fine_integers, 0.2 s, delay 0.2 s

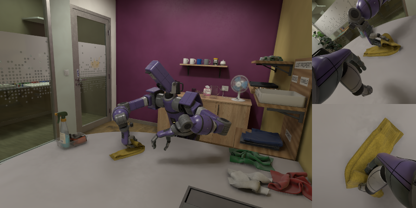R 496 13 49, -83 13 -54, 54 -8 -84, 11, tips 15 34 124, 21 60 125, 4 60 126, -13 60 121. L 518 253 114, 10 -15 -98, -54 83 -18, 47, tips 15 -16 125, 21 -78 126, 4 -78 126, -12 -79 121. Base. Camera 1330 910 617, -74 -64 -22, -66 75 4
49568,1281,4860,-17171,-14739,7979,1120,1513,3367,12438,2075,5998,12528,386,5976,12559,-1296,5952,12148,51752,25255,11396,-8744,29524,-2625,4679,1522,-1606,12463,2090,-7802,12570,402,-7767,12551,-1226,-7867,12132,0,0,0

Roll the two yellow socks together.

49206,1361,3934,-17273,-14809,7932,828,1534,3527,12373,2048,5980,12481,385,5878,12460,-1294,5931,12146,51777,25271,11379,-8727,29514,-2637,4634,1535,-1606,12468,2094,-7737,12522,399,-7764,12505,-1230,-7885,12128,-6,3,0
